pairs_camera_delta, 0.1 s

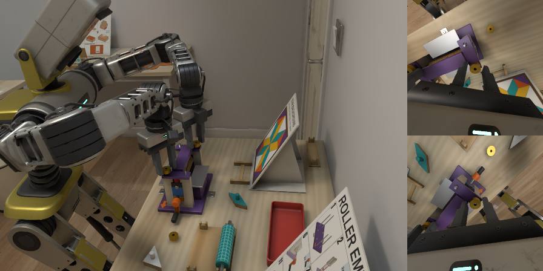R -101 85 916, 8 87 49, -73 38 -56, 34. L -24 17 1024, 8 87 49, 73 -39 56, 34. Base. Camera 1456, -8 -87 -49

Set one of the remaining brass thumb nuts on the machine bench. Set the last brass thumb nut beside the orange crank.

R: position x=+0 y=+0 z=+0 rotation rx=+0.7 ry=+7.8 rz=+4.4 grip=-34 | L: position x=+0 y=+0 z=+0 rotation rx=+0.8 ry=+7.8 rz=+4.3 grip=-34 | base forward=+0 left=+0 turn_left=+0.0
